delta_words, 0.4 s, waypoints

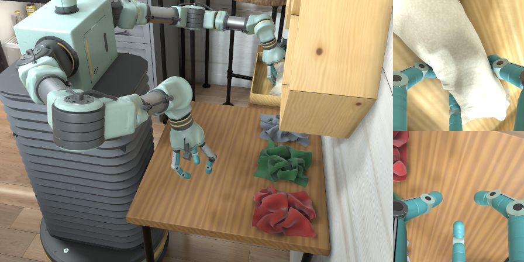R 3 735 776, 25 97 -5, -86 25 44, 50, tips 0 -33 146, 29 16 146, -28 17 147. L 354 817 1406, 40 91 -7, 89 -41 -19, 63, tips 0 49 147, 26 -22 145, -27 -22 145. Base. Camera 846, 0 62 79, 100 0 0

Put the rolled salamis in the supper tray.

R near 1 ccw 1 open 1t500499500i500500500m500499500 L right 1 down 8 tipaway 0 close 16t500482497i496509498m506511498 B500500500
